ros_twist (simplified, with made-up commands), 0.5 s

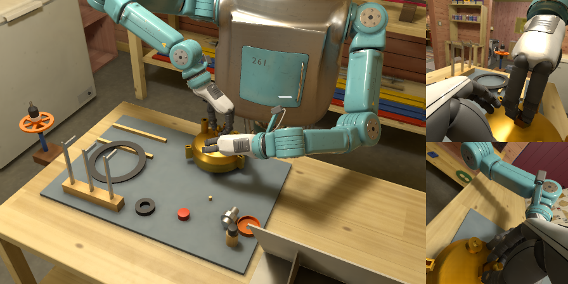R 383 -100 111, 0 -1 -100, 40 92 0, 13, tips 15 32 125, 21 58 126, 4 60 126. L 420 -82 87, -61 -43 -66, -50 86 -9, 65, tips 16 -7 124, 21 -87 125, 4 -88 125. Base. Camera 1243 112 792, -75 -20 -64, -27 96 1

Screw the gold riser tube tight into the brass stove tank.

right_twist: {linear: {x: 0.004, y: 0.002, z: 0.000}, angular: {x: 0.00, y: 0.00, z: -1.60}}
right_gripper: {position: 0.000}
right_thumb: {thumb_x: 0.000, thumb_y: 0.000, thumb_z: 0.000}
right_index: {index_x: 0.000, index_y: 0.000, index_z: 0.000}
right_middle: {middle_x: 0.000, middle_y: 0.000, middle_z: 0.000}
left_twist: {linear: {x: 0.000, y: 0.000, z: 0.000}, angular: {x: 0.00, y: 0.00, z: 0.00}}
left_gripper: {position: 0.065}
left_thumb: {thumb_x: 0.000, thumb_y: 0.000, thumb_z: 0.000}
left_index: {index_x: 0.000, index_y: 0.000, index_z: 0.000}
left_middle: {middle_x: 0.000, middle_y: 0.000, middle_z: 0.000}
cmd_vel: {linear: {x: 0.000, y: 0.000}, angular: {z: 0.000}}
